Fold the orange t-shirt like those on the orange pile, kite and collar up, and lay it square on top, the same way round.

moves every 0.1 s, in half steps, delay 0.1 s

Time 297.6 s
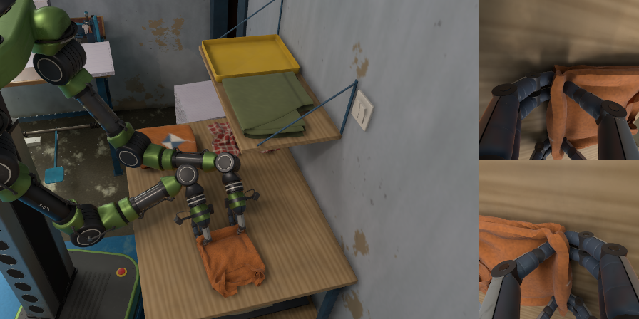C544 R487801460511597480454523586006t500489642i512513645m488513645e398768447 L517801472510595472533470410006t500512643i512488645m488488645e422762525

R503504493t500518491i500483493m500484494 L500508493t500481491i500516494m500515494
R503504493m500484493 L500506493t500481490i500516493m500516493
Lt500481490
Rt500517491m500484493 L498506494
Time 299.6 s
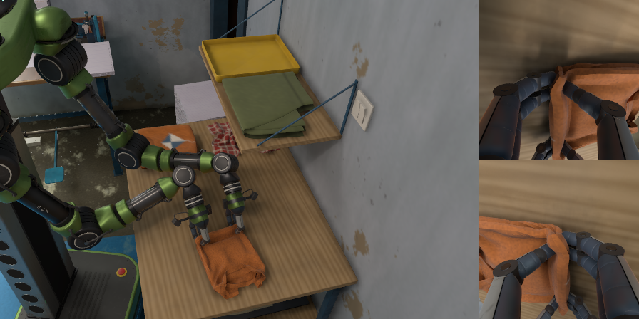C544 R485798457512598482450521584002t500491642i512510644m488511644e396770445 L514799471510597476537474411004t500510642i512489644m488489644e420763525

R482472498501490502500 L477470506506488501500
R480470499501488502500 L474468511504488502500
R478466500501488502500 L471466515505486504500
R480464502501486502500 L471464518505484504500
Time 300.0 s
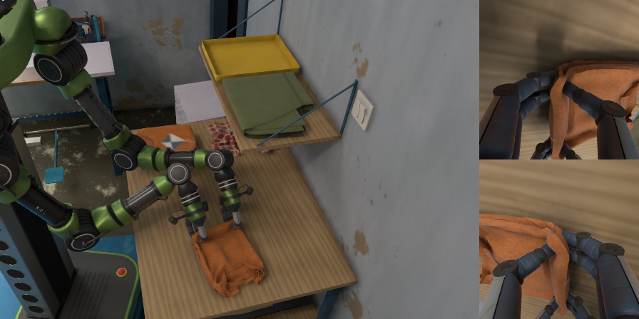C544 R483793457512598483445520581002t500491642i512510644m488511644e394771444 L511794473510597479543477413004t500510642i512489644m488489644e417765525

R481464504501486502500 L469464519505482504500
R480464507500484503500 L469464522502480503500
R480464507500482503500 L468462525502478503500
R480462509500480503500 L468462527502478503500
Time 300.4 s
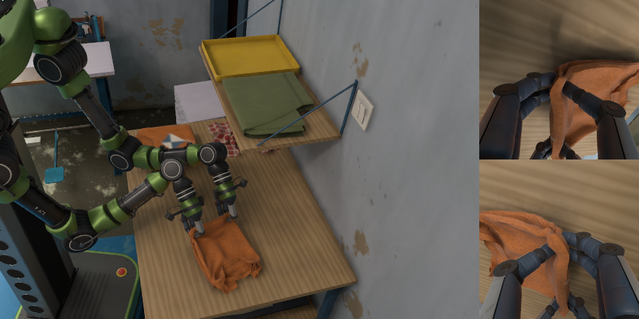C544 R479787458512598485437519575002t500491642i512510644m488511644e392771444 L505787477510598482554479418004t500510642i512489644m488489644e413767526

R480462509501480502500 L466462528502476503500
R481462511501478502500 L467462530502476503500
R482462513502478503500 L466462531502476503500
R483462514502478503500 L467462533504476502500
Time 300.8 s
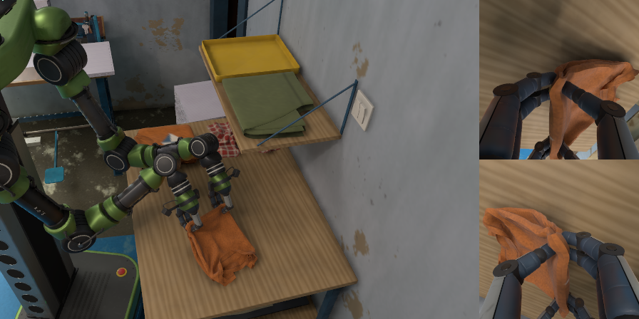C544 R477782460512598487430518569002t500491641i512510644m488511644e391772443 L501782481511598484563481425004t500510642i512489644m488489645e409769527

R483462514504478502500 L465462534504478502500
R484464516506476501500 L465462534506478501500
R484464516506476501500 L464462535506480501500
R484462519506476501500 L464462535507480500500
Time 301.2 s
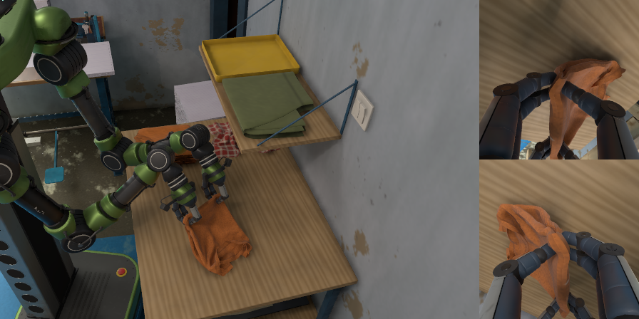C544 R475776463513599491421516560002t500492641i512510645m488511644e391772444 L496776487512598488572483433003t500509642i512489644m488489645e406770528

R485462520506476501500t500517492 L464464535507482500500
R486462522507476500500 L465464537509482499500
R487464524507476500500 L465464537510484498500
R486466525509476499500t500517491i500484493m500484493 L465464537510484498500
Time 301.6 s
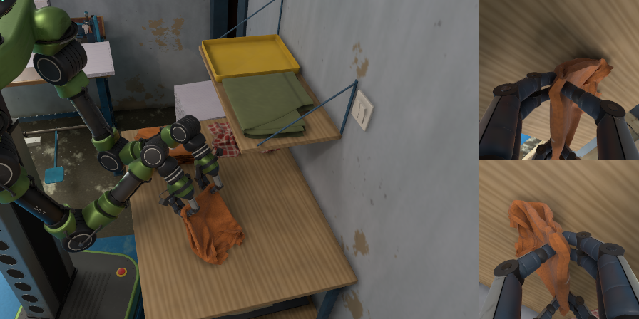C544 R473770466513599496414514549001t500492642i512511645m488511645e392771444 L490771493514599493578485439003t500509642i512489644m488489645e404771528

R486466525509476499500 L465464537510486498500
R486466525506478498500 L465466537510486498500
R487466526506478498500 L466466538510486498500
R488468528506480498500 L466468538508486497500
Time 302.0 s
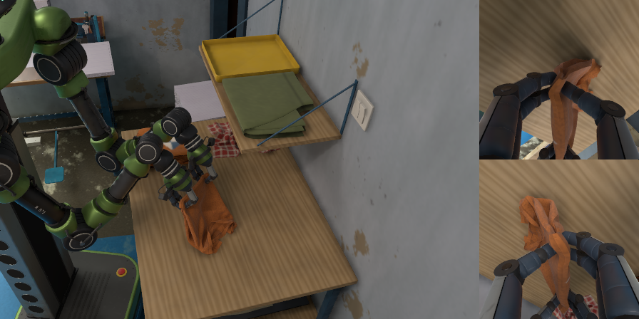C544 R471765470514599502409513538001t500492642i512511645m488511645e392771445 L485765499516599500582487445003t500509642i512489644m488489645e402772529

R488468528506480498500 L468468537508488497500
R488470528504482499500 L468470537505488497500
R489470530504482499500 L468470537506488498500
R489472530503482500500 L469472536505488497500
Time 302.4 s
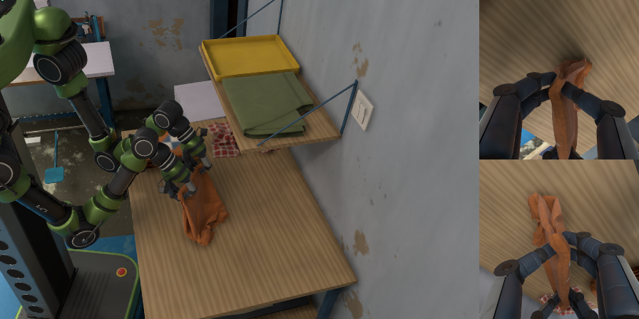C544 R469760476514599506405512528001t500492642i512511645m488511645e394770447 L480760506517598504586487451003t500509642i512489644m488489645e401772529

R489474530503484500500 L471472535503488498500
R489474530501484502500 L472476534503490498500
R491476528501486502500 L474476533503490498500
R491480526501486502500 L477480530502490499500
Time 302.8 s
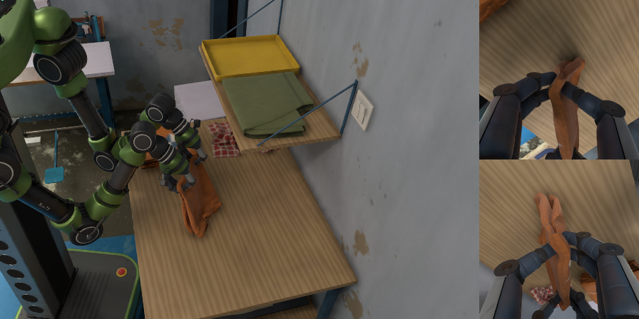C544 R468756481513599508403511520001t500492642i512510645m488511645e396769449 L476756511519598507589486455003t500509642i512489644m488489645e400773530

R492482523501488502500 L481482528502490499500
R492484520500490500500 L483484524502492499500
R492486520500492500500 L485486520502494499500
R493490517500492500500 L487488516502494499500
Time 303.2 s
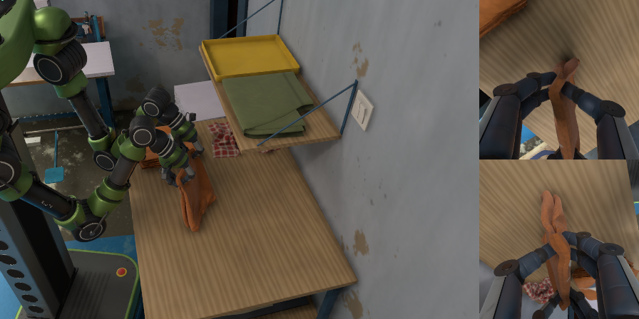C544 R467754484512599509402511515001t500492642i512510645m488511645e398768451 L473754515519598508590486459003t500509642i512489644m488489645e399773531

R495490513 L489492515
R495492511500494500500 L491494511500496500500
R496494508 L492494510499496498500
hold
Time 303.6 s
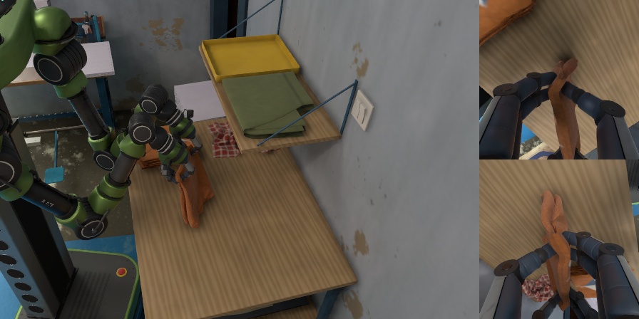C544 R466753486512599509401511512001t500492642i512510645m488511645e398767453 L472753517519598509591486461003t500509642i512489644m488489645e399773531

hold
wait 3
R497490500e502492499 L497492500e502492499
R497476500e502478499 L497476500e502478499
R497456500e503460500 L497458500e503460498
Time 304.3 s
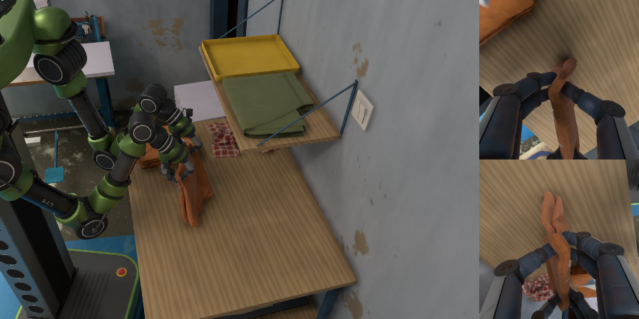C544 R466752486512599509401511511001t500492642i512510645m488511645e399766453 L472752517519598509591485462003t500509642i512489644m488489645e399772531

R498440497e507446503 L497440500e509446496
R498432497e508440504 L497432500e512440496
R498434497e507440503 L499432498e512440496
R497440500e503442500 L499440498e506442498
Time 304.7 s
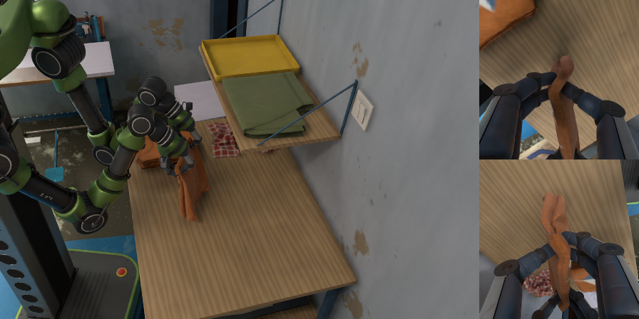C544 R466743486512599509401511511001t500492642i512510645m488511645e400757453 L472743518519598508591485462003t500509642i512489644m488489645e401763531

R497444500e502444499 L499444498e502444499
R497444500e502444499 L497446500e500444500
R497444500e502444499 L497444500e500444500
R497450500e497446495 L497450500e491446501
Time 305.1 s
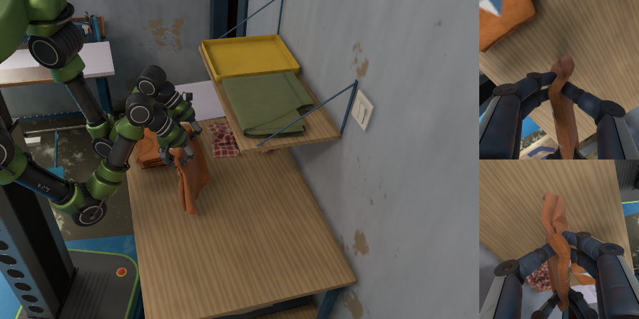C544 R466733486512599509401511511001t500492642i512510645m488511645e400748453 L472733517519598509591485462003t500509642i512489644m488489645e401754531

R499466498e493458493 L497466500e488458504
Le488474504
R496494498
hold
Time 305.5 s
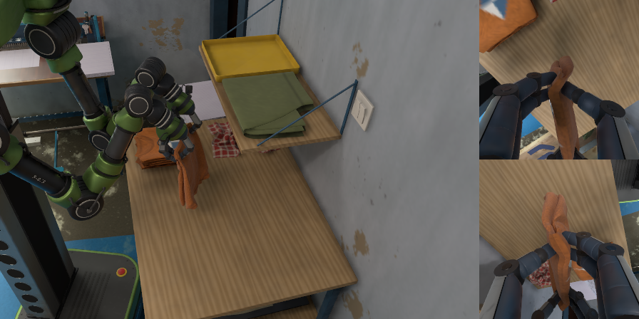C544 R466729486512599509401511511001t500492642i512510645m488511645e398743453 L472729517519598509591485462003t500509642i512489644m488489645e399749531

hold
hold
hold
hold
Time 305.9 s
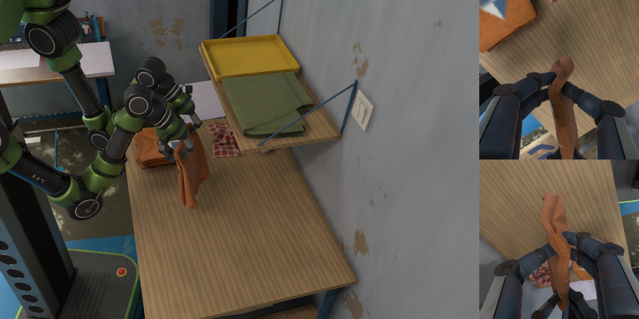C544 R466729486512599509401511511001t500492642i512510645m488511645e398743453 L472729517519598508591485462003t500509642i512489644m488489645e399749531

hold
B497500504
R499498498 B488501516
B476502532
B464503548
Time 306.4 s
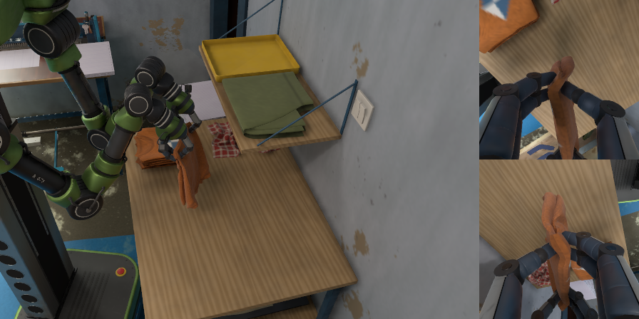C544 R463730492511599510401510507001t500492642i512510645m488511645e395743456 L467730523518598510593486466003t500509642i512489644m488489645e392749534

B454503560
B447503568
L494496499 B446503571
B448503569
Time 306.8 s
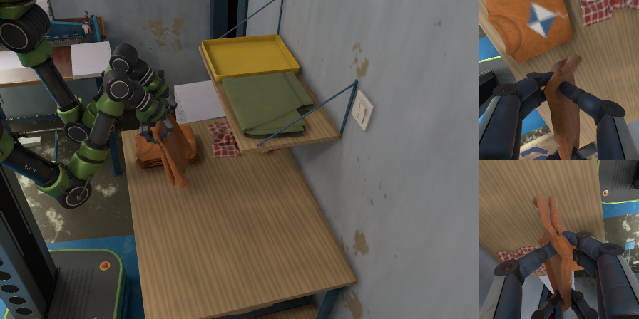C544 R441729513510599511401511491001t500492642i512510645m488511645e379743467 L440729544517598512597485481003t500509642i512489644m488489645e362749544

B454503563
L507500495501500502500 B462502551
B473502536
L503500498 B486501519
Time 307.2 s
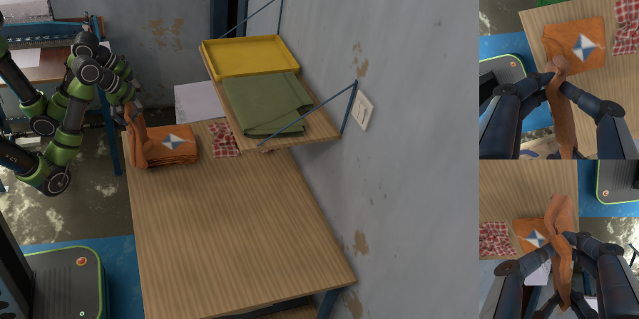C544 R417729530508599513404511475001t500492642i512510645m488511645e366743474 L411729561515598515599485497002t500509641i512489644m488489645e337749547

hold
hold
hold
hold
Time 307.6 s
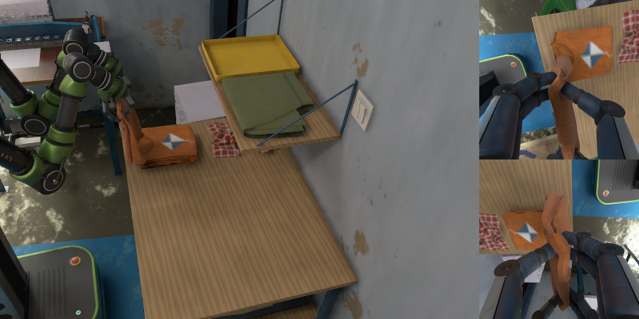C544 R416729531507599513404510473001t500492642i512510645m488511645e365743474 L409729562514598515599486499002t500509641i512489644m488489645e336749547

hold
hold
L496498498
hold
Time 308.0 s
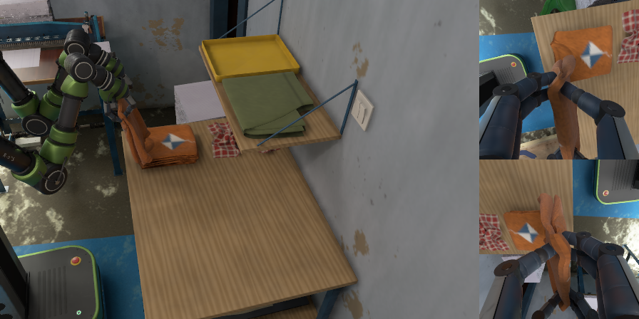C544 R414729531508599513404511473001t500492642i512510645m488511645e365743474 L408729562514598515599485499002t500509641i512489644m488489645e336749547

hold
hold
hold
hold
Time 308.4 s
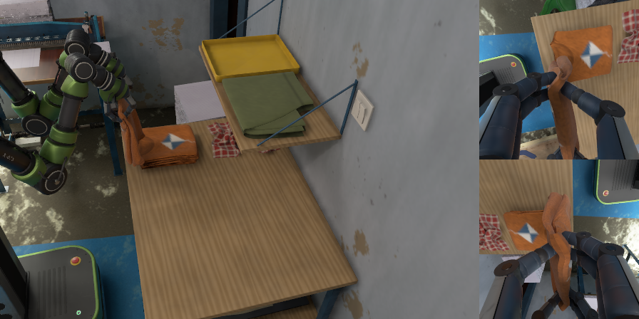C544 R415729531507599513404511473001t500492642i512510645m488511645e365743474 L409729562514598515599486499002t500509641i512489644m488489645e336749547

hold
hold
hold
hold
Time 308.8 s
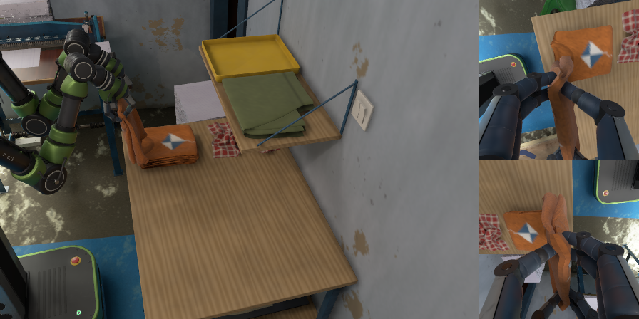C544 R415729531507599513404511473001t500492642i512510645m488511645e365743474 L408729562514598515599486499002t500509641i512489644m488489645e336749547

hold
hold
hold
hold
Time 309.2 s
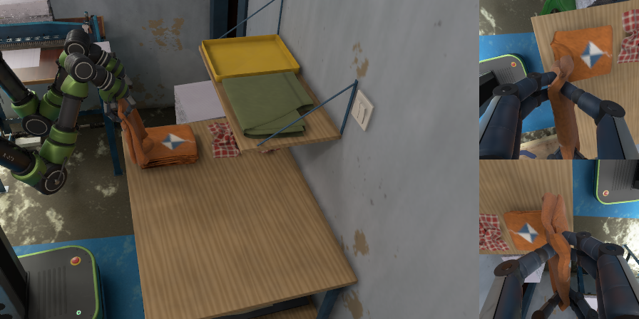C544 R415729531507599513404511473001t500492642i512510645m488511645e365743474 L408729562514598515599486499002t500509641i512489644m488489645e336749547

hold
hold
hold
hold
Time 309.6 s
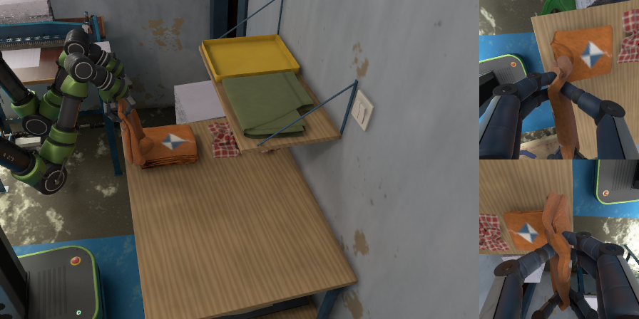C544 R415729531507599513404511473001t500492642i512510645m488511645e365743474 L408729562514598515599486499002t500509641i512489644m488489645e336749547

hold
hold
hold
hold
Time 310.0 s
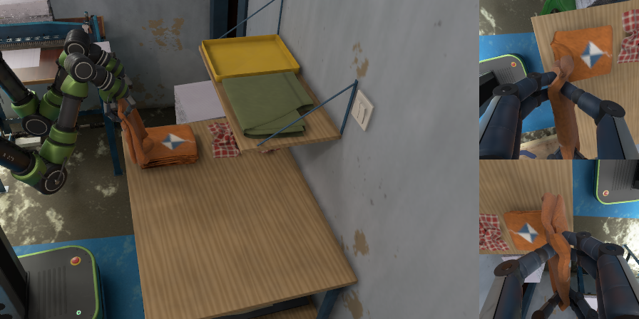C544 R415729531507599513404511473001t500492642i512510645m488511645e365743474 L408729562514598515599486499002t500509641i512489644m488489645e336749547

hold
hold
hold
hold
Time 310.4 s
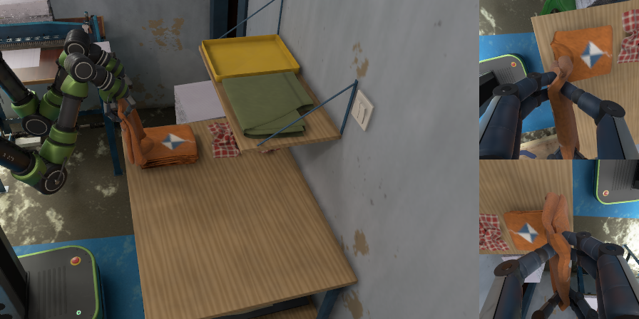C544 R415729531507599513404511473001t500492642i512510645m488511645e365743474 L408729562514598515599486499002t500509641i512489644m488489645e336749547

hold
hold
hold
hold
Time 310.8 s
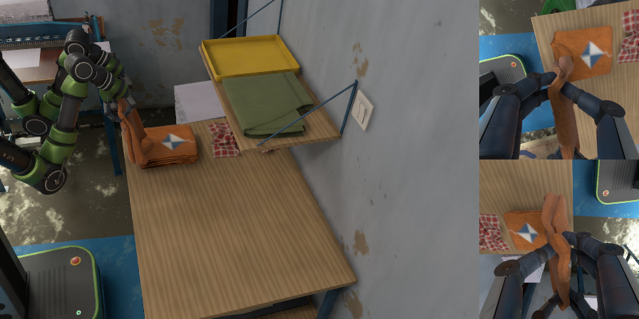C544 R415729531507599513404511473001t500492642i512510645m488511645e365743474 L408729562514598515599486499002t500509641i512489644m488489645e336749547

hold
hold
hold
hold
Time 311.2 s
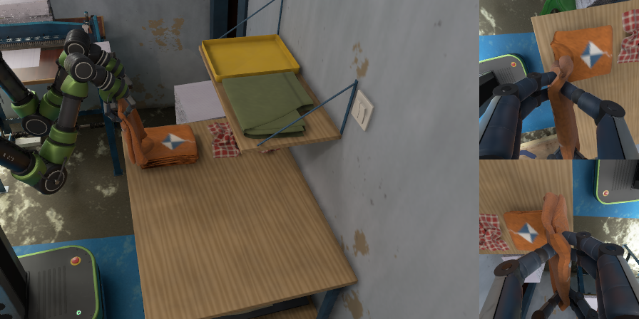C544 R415729531507599513404511473001t500492642i512510645m488511645e365743474 L408729562514598515599486499002t500509641i512489644m488489645e336749547

hold
hold
hold
hold
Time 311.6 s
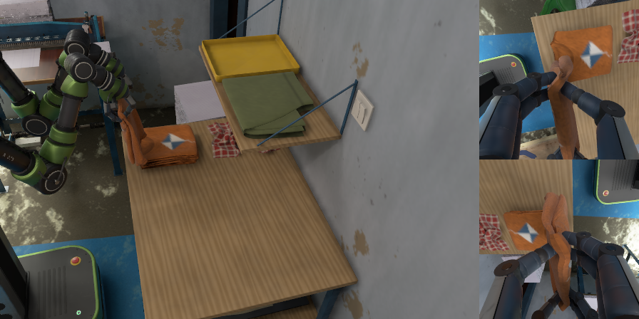C544 R415729531507599513404511473001t500492642i512510645m488511645e365743474 L408729562514598515599486499002t500509641i512489644m488489645e336749547

hold
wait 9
R496498501 L494498502
R491500501498500501500 L490498507498500501500
R485500506497500502500 L485498510497500502500
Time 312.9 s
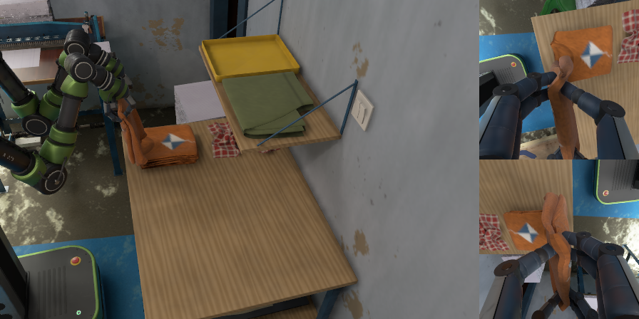C544 R414729532507599513404510473001t500492642i512510645m488511645e365743475 L408729563514598515599486499002t500509641i512489644m488489645e336749547

R481500511 L480500514495500503500
R475500517496498505500 L475500517495500503500
R472500519495498506500 L470500521493498505500
R470500523493498507500 L470502523495498506500
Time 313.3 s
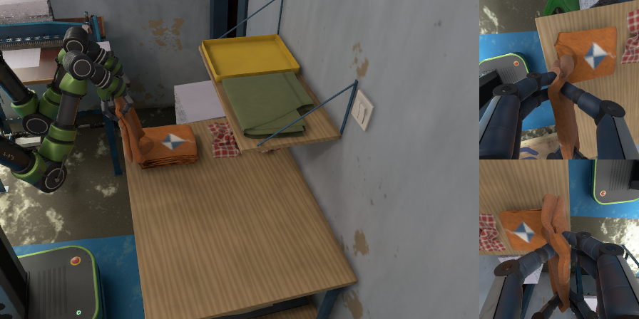C544 R411729534505599511404508472001t500492642i512511645m488511645e364742477 L405729565512598512599488500002t500509641i512489644m488489645e335749549

R468502525493500507500 L469502526493498507500
R472504527493500507500 L473504528491500509500
R475506527493500507500 L476504529491500509500
R481508528495498506500 L481508528493500507500
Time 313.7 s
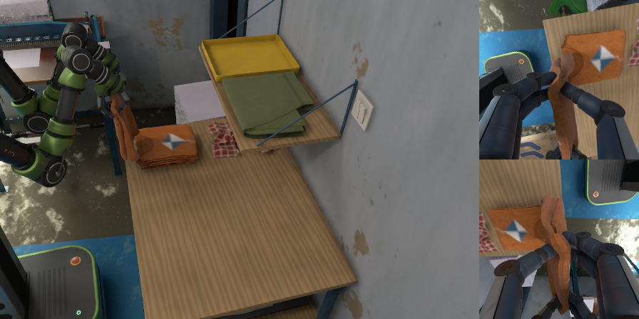C544 R407730539500600506404502472001t500492641i512511645m488511645e364741480 L400730570508599508600492501002t500508641i512489644m488489645e335749552

R485510528495498506500 L486510529493498507500
R488518528496500508500 L489518530493498507500
R491524526496500508500 L492524527494498509500
R495528521496500508500 L496528522494500509500
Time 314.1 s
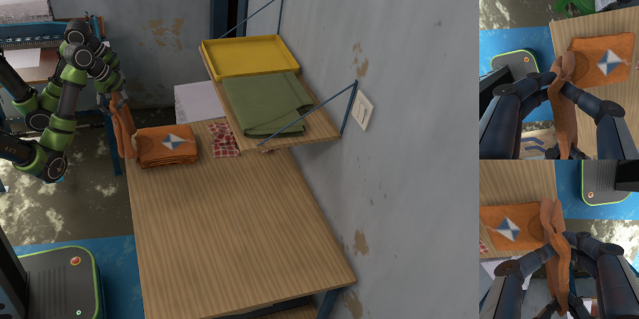C544 R405733543497600503404498472001t500492641i512511645m488511645e364739483 L398733575504600504600496502002t500508641i512489644m488489645e334749554

R500526514497500507500 L500526514496500508500
R510520508497500507500 L509520509496500508500
R521514505497502507500 L521514505496498508500t500484492
R533510506 L533510506496498508500
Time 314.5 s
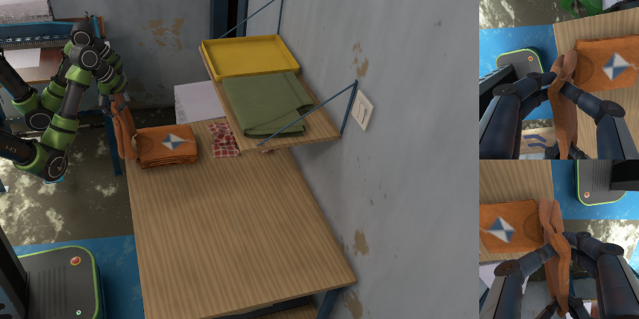C544 R406737546492600501404493472001t500493641i512511645m488511645e365739484 L400737577498600501600502502002t500508641i512489644m488489645e334749555

R542510507498502504500 L542508507497498509500
R545510508498502504500 L546510510499500508500
R545510508499502506500 L545510508499500508500
R541510506499502506500 L542512507497500507500
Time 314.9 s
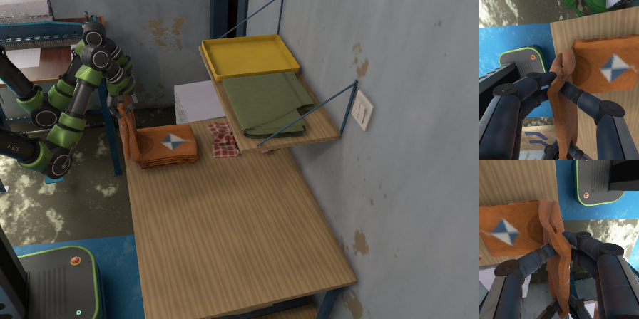C544 R413738547490600500404490473001t500493641i512511645m488511645e369737485 L406739579494600500600506502002t500508641i512489644m488489645e340747557

R538514505498504504500 L539512507497498507500
R537514504 L536514506497498507500
R535516505500504503500 L533514506497500507500
R535518505500502503500 L533516506497500507500
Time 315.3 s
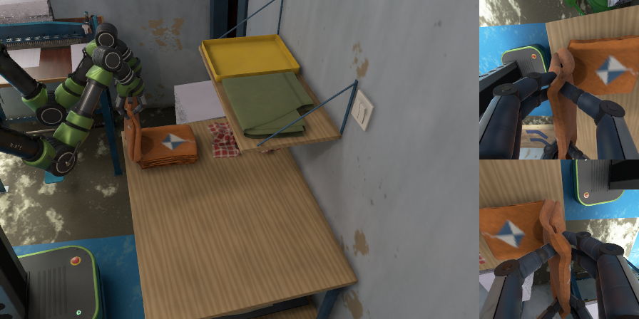C544 R420741549488599499404488475001t500493641i512511645m488511645e372735486 L413741580489599498599511502002t500508641i512489644m488489645e344745558

R534520503500502503500 L533518506497500507500
R532520504500502503500 L533520506497500507500
R532518504498502501500 L533520506497500507500
R532520504497504502500 L533520506497500507500t500484492
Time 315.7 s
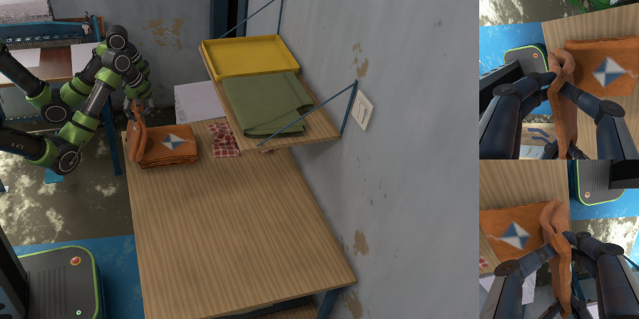C544 R425745550486599498404486477001t500493641i512511645m488511645e375734486 L419745581485599496599515502002t500508641i512489645m488489645e348743559

R533520506 L533520506
R532522504 L531522505496498505500
R529520504497502500500 L529520507496498505500
R521514502 L521512502i500516493
